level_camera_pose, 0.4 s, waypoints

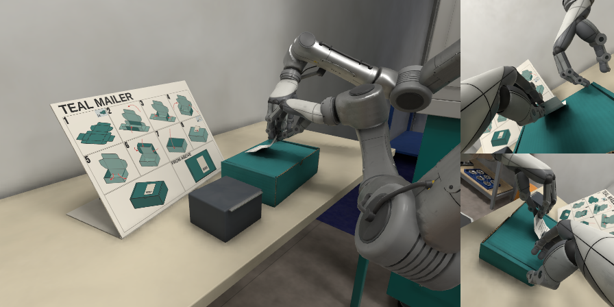R 168 249 872, 5 100 -5, -62 0 -78, 32, tips 15 27 134, 25 75 136, 7 74 136, -11 75 131. L 125 232 741, -47 82 32, 67 57 -47, 0, tips 18 -45 134, 25 -58 135, 7 -59 135, -12 -57 131. Base. Camera 372, 0 36 93, 100 1 0
R542562468505600495438500422032t500500500i500500500m500500500r500500500 L531558435453582532567557453000t500500500i500500500m500500500r500500500 B500500500

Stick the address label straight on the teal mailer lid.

R542562468505600496438500422031i500500499 L535564432453582533566557451000t496492497i499504499m500502499
